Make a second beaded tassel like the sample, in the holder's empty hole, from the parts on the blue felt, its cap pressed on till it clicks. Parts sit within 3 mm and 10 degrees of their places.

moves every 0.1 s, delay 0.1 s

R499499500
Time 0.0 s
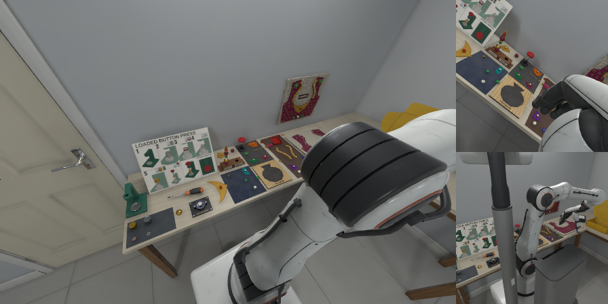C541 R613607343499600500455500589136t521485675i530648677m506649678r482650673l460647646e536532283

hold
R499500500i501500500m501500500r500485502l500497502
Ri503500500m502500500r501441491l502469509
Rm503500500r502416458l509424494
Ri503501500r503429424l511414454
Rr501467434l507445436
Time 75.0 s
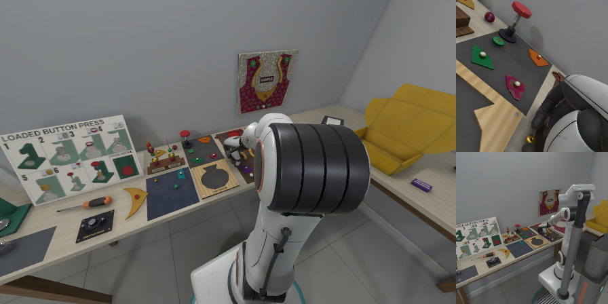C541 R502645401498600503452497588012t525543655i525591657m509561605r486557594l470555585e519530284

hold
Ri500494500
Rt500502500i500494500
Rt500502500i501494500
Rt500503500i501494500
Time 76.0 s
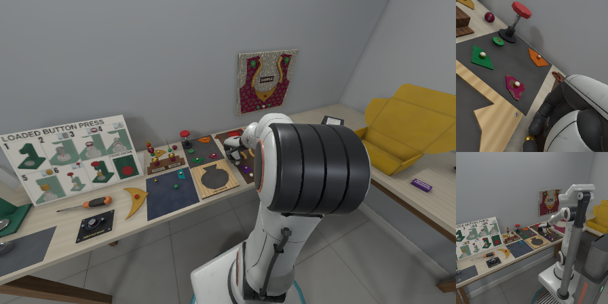C541 R502645401498600503452497588002t524548655i526580657m509561603r486557591l470556582e519530284

R500499499t501511495i502490495m500500495r500500496l501501496
R500496499m500500495r500500496
R500491500r500501496l500501497
R500485500m500500496r500501496l500501497
R500481499m500500496r500501496l500501497
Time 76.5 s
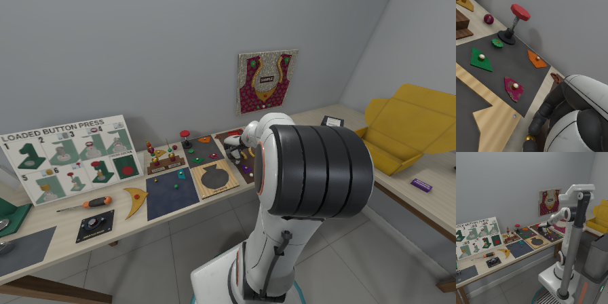C541 R502641401498600503452496588001t524548655i526580657m509561596r486558585l470558577e518530282

R500480499
R500482500m500501496r499501497l500501497
R500489500
hold
Rm500502498r500502498l500501499
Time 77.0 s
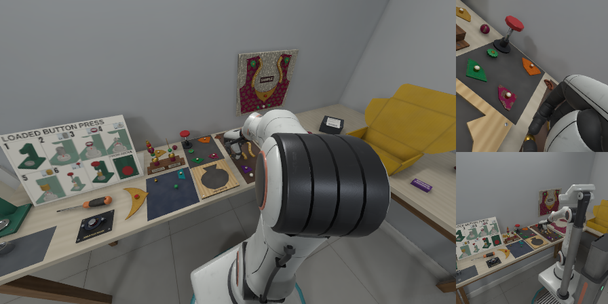C541 R502635401498600503452497588002t524548655i526580657m509563590r486559581l469559573e518530278

hold
R498498500
R487493500500499500500
R474487499500498500500
R462481498500497500500
R455477498500497500500
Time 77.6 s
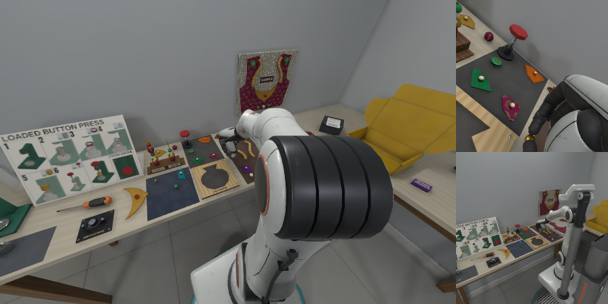C541 R492630401498600503450497587003t524548655i526580657m509564589r486560580l469560572e518530277

R452476498500497500500
R451476499500497501500
R451476499500496501500
R452476498500496501500
R452476498500497501500
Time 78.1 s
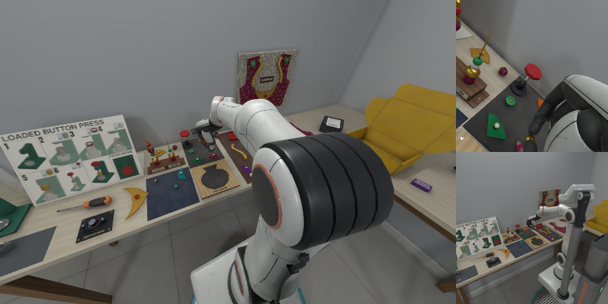C541 R465617400499600502445498583003t524548655i526580657m509564589r486560580l469560572e518530278

R453476498500497501500
R452476498500496501500
R452476498500496502500
R454477499500497502500
R458479499500497501500
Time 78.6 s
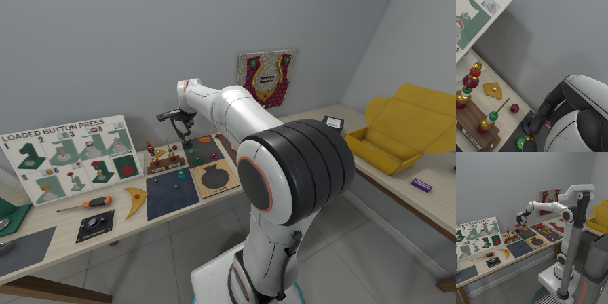C541 R439604400499600502440498580003t524548655i526580657m509564589r486560580l469560572e514530285

R467483498500497501500
R478488499
R489493499
hold
hold
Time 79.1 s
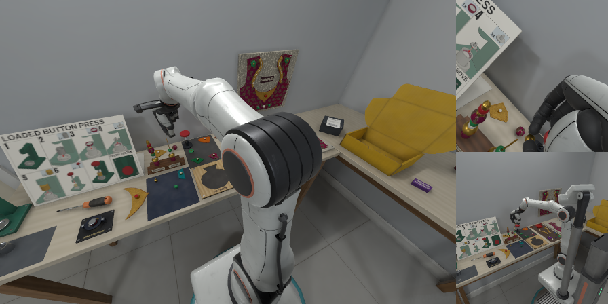C541 R428599399499600502438498578003t524548655i526580657m509564589r486560580l469560572e510531289

hold
R501499500
R500500499
R496504496
R492509492
R493511493t502511495i502491496r499501499
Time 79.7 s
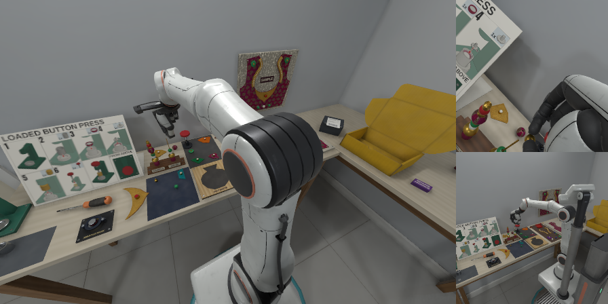C541 R426600398498600502438497578003t524548655i526580657m509564589r486560580l469560572e510531288

R497510497
R501506499
hold
hold
hold
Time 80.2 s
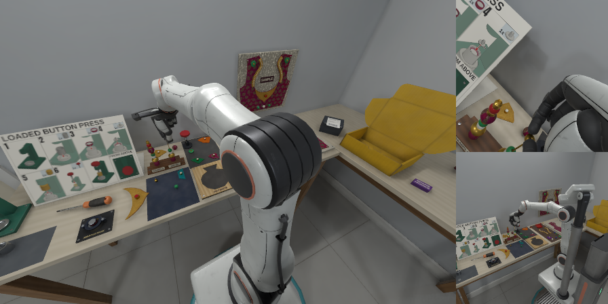C541 R425604397498600502438497578002t525549655i527581658m509564589r485561579l468560572e510531288

R501499500
hold
hold
R502499500
hold
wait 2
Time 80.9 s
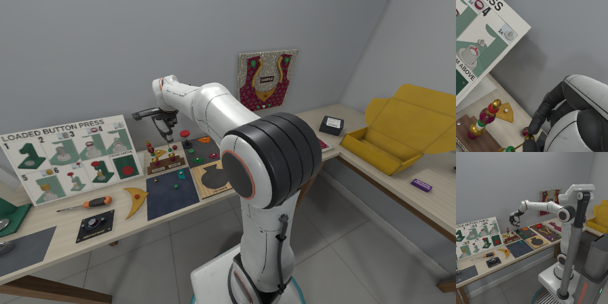C541 R425604397498600502438497578002t525549655i527581658m509564589r485561579l468560572e510531288

R501508499
R501518499
R500525499
R500525499
R501521499
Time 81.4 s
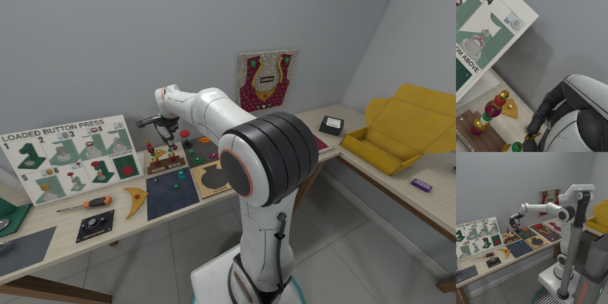C541 R425614397498600502438497578002t525549655i527581658m509564589r485561579l468560572e509531290

R501515500t501508497i501492496
R501507500t500503499i500497499
Rt500499500i500501500
Rt500498500i500502500
Rt500497500i500503500
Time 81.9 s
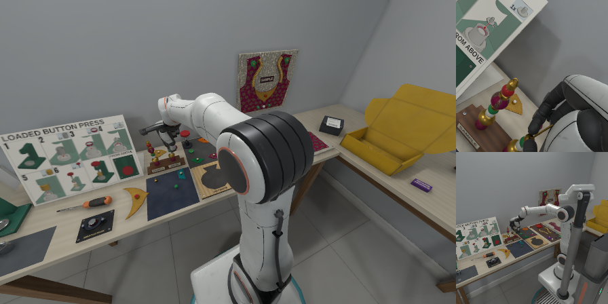C541 R425618397498600502438497578003t525548655i527581658m509564589r485561579l468560572e509531290

Rt500495500i499507500m500499503r500499502l500499502
Rt500494500i499508499m500498509r500498506l500498503
Rt500497500i499506499m500497511r500498505l501497508
Rm500499510r500498509l501498504
Rt500501500m500500507r500500506l502497505
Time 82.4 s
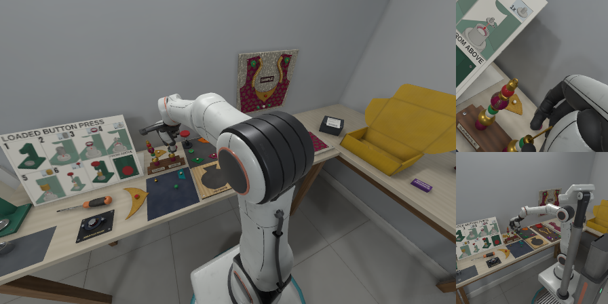C541 R425618397498600502438497578012t525542655i525590657m509561600r485558586l469557579e509531290

Rm500501505r500501505l502498504
Rr500500503
Rr500500503l501500503
Rr500499502
Rm500500501r500499502l500501502
R501497499
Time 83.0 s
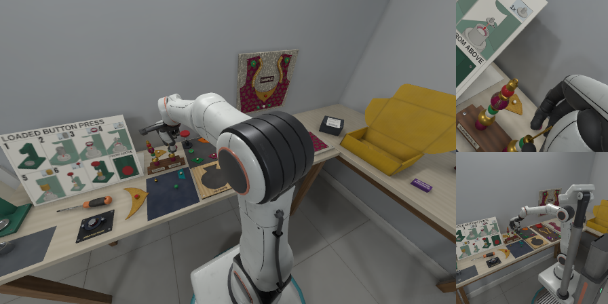C541 R425618397498600502438497578012t525543655i525590657m509562605r486558593l470555584e509531290

R501486499
R501473500
R501461500501499500500
R500458503501498499500t500497500i499502500
R496466516503491496500t499494500i498506499
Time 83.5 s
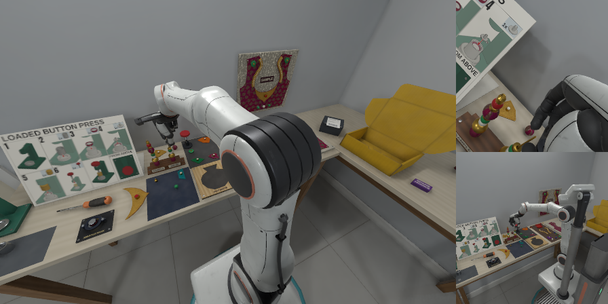C541 R425603398498600503437496577012t525543655i525591657m509562606r486557594l470556585e510531289

R493484530506483493500t499494500i499506499
R492509534507481493500
R492529531507483495500
R494539529507484496500
R495541528507484496500
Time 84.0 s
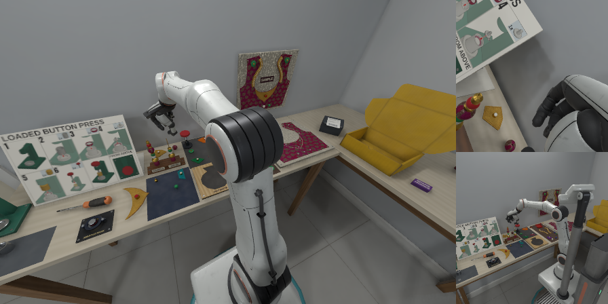C541 R421609415507599516416498554021t524537655i524597656m509562606r486557594l470556585e502536303

R495541527508485497500
R495541526508485498500
R496541522507487499500
R498539517506490499500
R500531510
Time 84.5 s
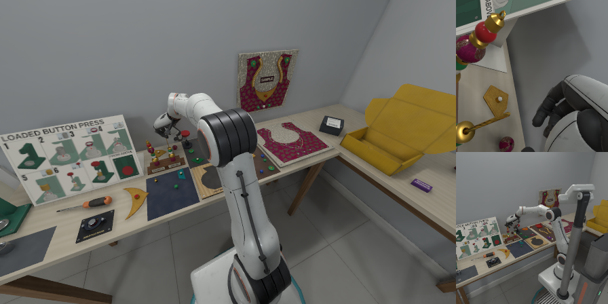C541 R418630428507595529405498530021t524537655i524597656m509562606r486557594l470556585e496543316

R500523504502498501500
R501512500
R501504499
R501498499500500500500
hold
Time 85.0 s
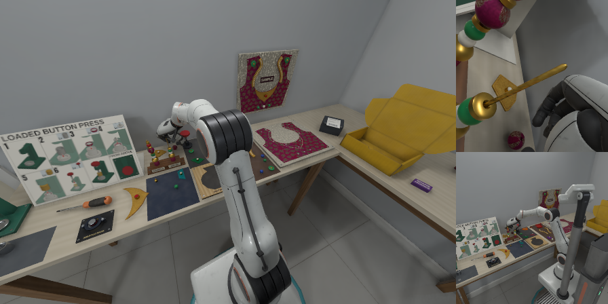C541 R418637429506595530404497528021t524537655i524597656m509562606r486557594l470556585e495544318

hold
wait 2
R501509498
R501518496
R501521496
R501515498
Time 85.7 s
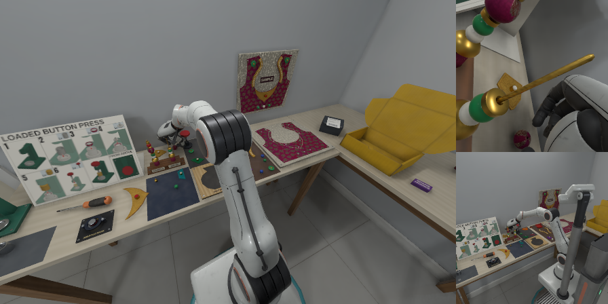C541 R418642428506595530404497528021t524537655i524597656m509562606r486557594l470556585e494545319

R501509499
hold
hold
Rt501507500i500498500
Rt501509500i500495500
hold
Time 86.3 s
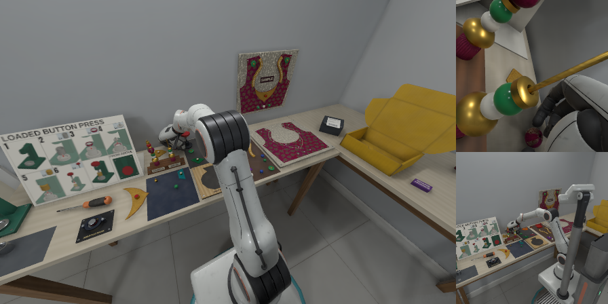C541 R418646428506595530404497528018t524540655i524596656m509562606r486557594l470556585e494545320

Rt500502500i500495500
Rt500497499i501498499
Rt500503497i501492497m500500496r500500497l500500497
Rt501510495i502488494m500499495r500500496l501500496
Rt501513494i502487494r500500496l501501496
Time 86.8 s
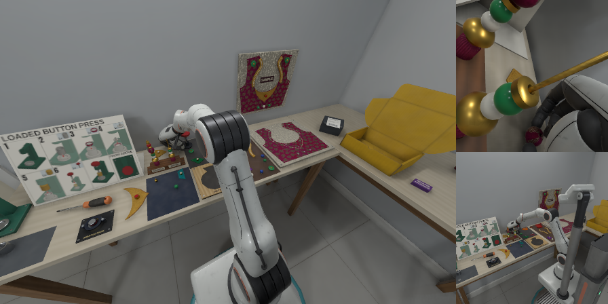C541 R418646428506595530404497528011t524543653i525590655m509562603r486557592l470556583e494545320

R500498500t502515495i502486495m500500495r500500496l501501496
R500495500t501511497i501491497m500500495r500500496l501501496
R501491499t501506499i501495499r500501496
R501484499t501505499m500500496r500501496l500501497
R501480499m500500496r500501496l500501497
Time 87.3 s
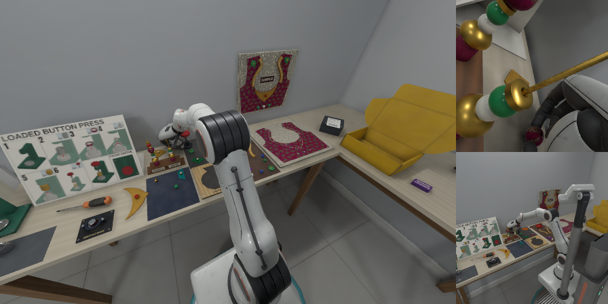C541 R418643428506595530404497528010t524544654i525590656m509561596r486557586l470557577e495544319

R501479499m500500496r500501496l500501497
R501482499m500501496r500501496l500501497
R500489500
Rm500502498r499502498l500501498
hold
